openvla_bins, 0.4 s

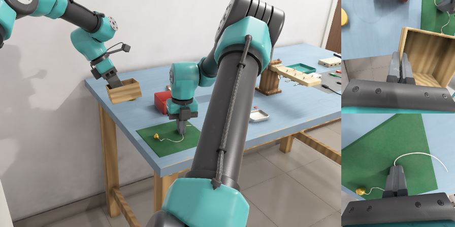R 35 49 1081, -2 88 47, 97 -9 21, 0. L -187 -96 1125, 47 80 36, 30 24 -92, 2. Camera 1365, 3 -88 -47

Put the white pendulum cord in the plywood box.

104 103 105 139 126 131 0 128 128 128 128 128 128 0
